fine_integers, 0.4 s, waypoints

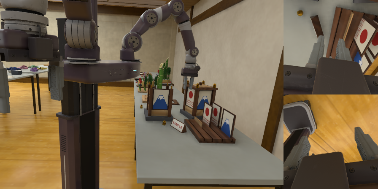R 239 -499 349, 0 0 -100, 0 -100 0, 94. L 352 434 258, -1 1 -100, 87 49 0, 28. Base. Camera 570 -701 443, -42 88 -22, 89 44 5
23881,-49900,34933,-31404,-4,24,9400,35175,43364,25770,-15837,-27027,-41,2788,0,0,0

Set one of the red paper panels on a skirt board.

23930,-49880,34924,-31409,-2,18,9400,50195,43507,19993,-15896,-27107,-145,2788,-1,8,0
